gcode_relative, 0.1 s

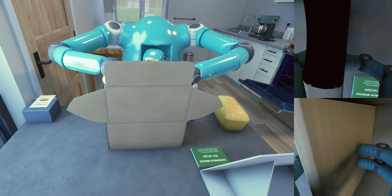R 469 -205 79, -1 0 -100, -1 100 0, 45, tips 0 -33 130, 12 29 130, -12 29 130. L 471 65 51, 1 -5 -100, -1 100 -5, 4, tips 0 9 127, 12 -12 130, -12 -13 130. Base. Camera 988 -137 498, -86 10 -50, 9 100 4

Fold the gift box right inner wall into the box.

T1 G91 G1 X0.4 Y-3.1 Z-2.0 A-0.9 B-0.1 C0.2 S38.3
T1 M100 (thumb) 0.0 2.1 -1.7
T1 M100 (index) 0.0 -1.2 0.0
T1 M100 (middle) 0.0 -1.2 0.0
T2 G91 G1 X0.0 Y0.0 Z0.0 A0.0 B0.0 C0.0 S0.0
